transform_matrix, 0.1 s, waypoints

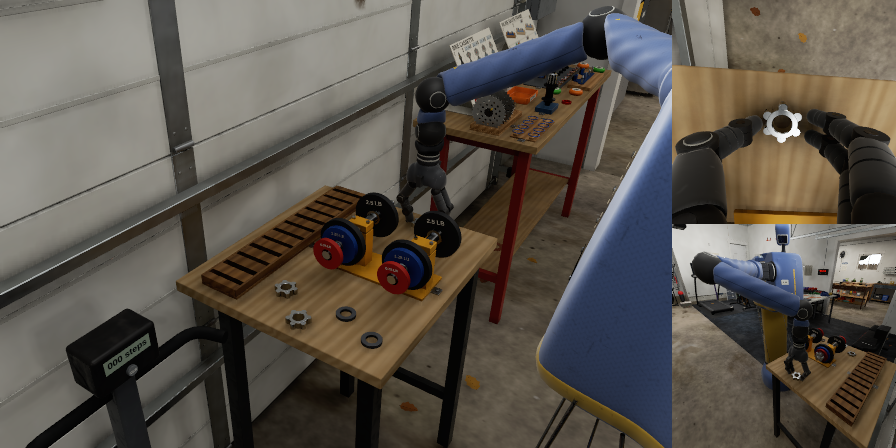R 741 -371 26, 0 0 -100, -98 -19 0, 57, tips 0 -40 177, 15 39 178, -15 40 178. Base. Camera -73 807 831, 61 -62 -50, -71 -70 1
matrix: 0.193 -0.981 -0.004 0.741 -0.981 -0.193 -0.005 -0.371 0.004 0.005 -1.000 0.026; gripper: 0.057; thumb: 0.000 -0.040 0.177; index: 0.015 0.039 0.178; middle: -0.015 0.040 0.178
base: 0.000 0.000 0.000

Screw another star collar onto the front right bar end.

matrix: 0.191 -0.982 0.004 0.741 -0.982 -0.191 0.001 -0.371 0.000 -0.005 -1.000 0.022; gripper: 0.050; thumb: 0.000 -0.036 0.177; index: 0.015 0.036 0.179; middle: -0.015 0.036 0.179
